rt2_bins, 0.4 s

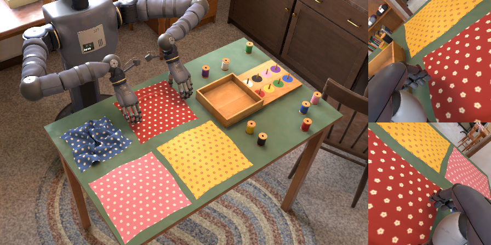R 527 -38 37, 4 0 -100, 100 0 4, 86, tips 15 -3 125, 21 100 126, 4 96 127, -13 97 124, -30 99 106. L 527 189 37, 4 0 -100, -100 0 -4, 84, tips 15 3 124, 21 -97 125, 4 -94 126, -13 -97 122, -27 -94 107. Base. Camera 1565 -580 1310, -52 41 -75, 58 81 4

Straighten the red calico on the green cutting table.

0 129 128 129 129 130 126 0 127 126 127 128 130 127 128 129 128 128 132 126 129 129 128 131 128 129 129 130 125 0 128 129 128 128 128 128 128 127 128 128 125 127 127 125 127 128 128 128
